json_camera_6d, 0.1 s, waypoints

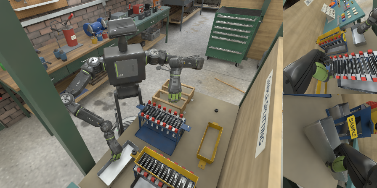R -178 416 1024, -29 90 33, 87 39 -30, 0, tips 15 39 124, 22 52 126, 4 51 125, -13 50 122, -28 49 109. L 185 29 985, 4 74 67, 13 -67 73, 26, tips 15 -26 124, 21 -67 125, 4 -67 125, -13 -68 121, -27 -70 109. Base. Camera 1024, -5 -74 -67
{"right": {"position": [-0.178, 0.416, 1.024], "rotation": [0.403, -0.201, 0.893, 0.868, 0.393, -0.304], "gripper": 0.000, "thumb": [0.015, 0.039, 0.124], "index": [0.022, 0.052, 0.126], "middle": [0.004, 0.051, 0.125], "ring": [-0.013, 0.050, 0.122], "little": [-0.028, 0.049, 0.109]}, "left": {"position": [0.185, 0.029, 0.985], "rotation": [-0.990, -0.059, 0.127, 0.134, -0.667, 0.733], "gripper": 0.026, "thumb": [0.015, -0.026, 0.124], "index": [0.021, -0.067, 0.125], "middle": [0.004, -0.067, 0.125], "ring": [-0.013, -0.068, 0.121], "little": [-0.027, -0.070, 0.109]}, "base": [0.000, 0.000, 0.000]}

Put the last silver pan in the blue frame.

{"right": {"position": [-0.180, 0.379, 0.992], "rotation": [0.399, -0.190, 0.897, 0.899, 0.277, -0.341], "gripper": 0.000, "thumb": [0.016, 0.055, 0.118], "index": [0.020, 0.042, 0.122], "middle": [0.004, 0.047, 0.123], "ring": [-0.012, 0.047, 0.121], "little": [-0.026, 0.047, 0.108]}, "left": {"position": [0.185, 0.029, 0.985], "rotation": [-0.988, -0.067, 0.139, 0.148, -0.668, 0.730], "gripper": 0.027, "thumb": [0.015, -0.026, 0.124], "index": [0.021, -0.068, 0.125], "middle": [0.004, -0.068, 0.125], "ring": [-0.012, -0.068, 0.123], "little": [-0.027, -0.070, 0.109]}, "base": [0.000, 0.000, -0.001]}
